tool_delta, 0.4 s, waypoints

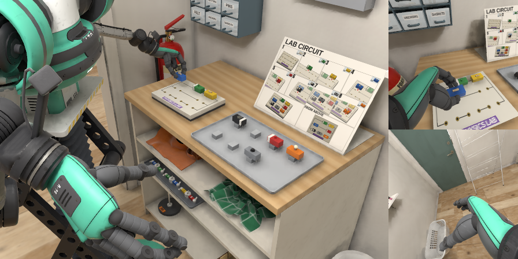R -51 342 337, 76 51 41, 34 23 -91, 96, tips 15 -12 123, 21 106 124, 4 106 125, -13 107 122, -28 104 102. L -78 650 1392, 37 85 -37, -74 4 -67, 21, tips 15 -28 124, 23 -64 125, 7 -64 125, -10 -42 56, -22 -42 51. Base. Camera 766, -1 56 83, 100 2 0

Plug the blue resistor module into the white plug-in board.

R500500500500500500500 L453493518501500501485t502481494i499510497m499511496r500500500l501501501 B500500499
